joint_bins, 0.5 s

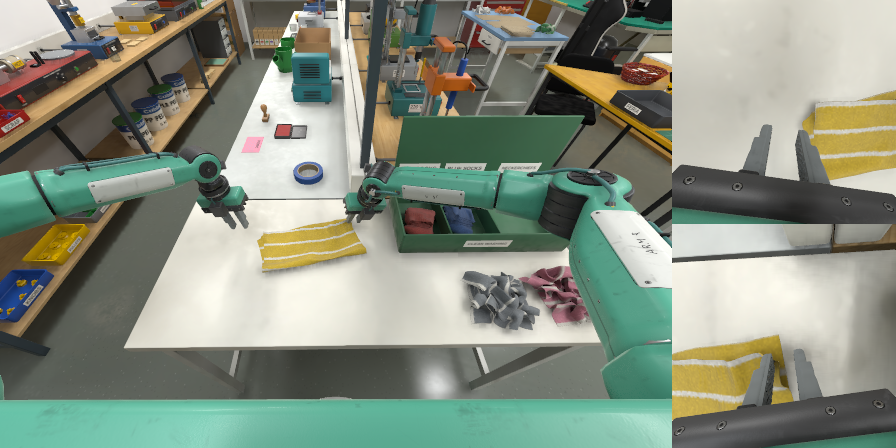R joints 80 26 -101 83 -103 54 50, 683 -58 27, 23 25 -94, 23 -95 -19, 23. L joints 86 49 -102 92 93 -69 -141, 622 280 73, 0 -15 -99, -5 -99 15, 28. Torso joints 692. Base. Head 0 49. Camera 135 1 630, 66 0 -75, 0 -100 0

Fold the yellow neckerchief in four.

138 117 130 114 155 159 92 69 128 128 128 128 128 128 128 64 128 128 128 128 128 128
